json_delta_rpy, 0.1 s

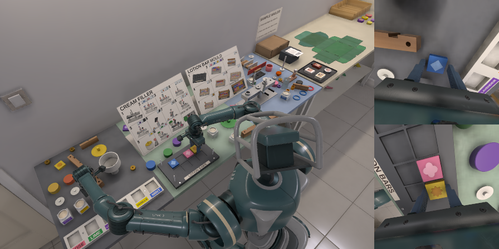R 464 -28 32, 1 0 -100, 100 0 1, 43. L 542 511 24, -1 0 -100, -99 -16 1, 55. Base. Camera -143 439 1056, 56 -39 -73, -61 -79 -5

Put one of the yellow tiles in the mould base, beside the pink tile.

{"right": {"grip": 0.31}, "left": {"position": {"x": -0.2, "y": 0.2, "z": -1.7}}}
